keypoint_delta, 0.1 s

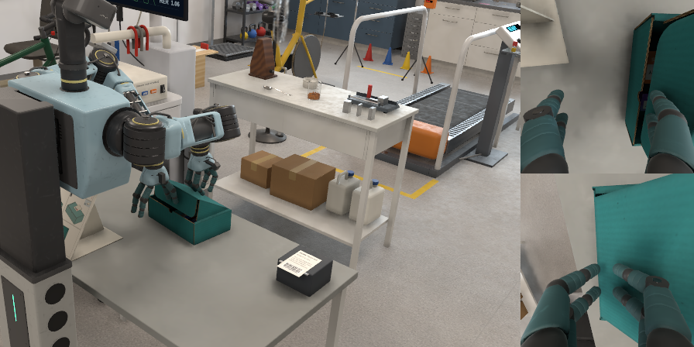R -136 853 1737, 8 99 7, -70 11 -71, 16, tips 18 -17 131, 19 15 131, -19 15 130, -19 -17 131. L -271 853 1600, 2 100 2, 70 -3 71, 112, tips 19 66 132, 19 -66 131, -19 -66 131, -19 66 131. Base. Camera 968, 3 41 91, 100 -7 0

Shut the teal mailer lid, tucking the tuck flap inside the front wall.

R496506498504499504497500497i500506502m500505502r500500500 L501509502499501499499501499t500503498i500500500m500500500r500503499 B500500500
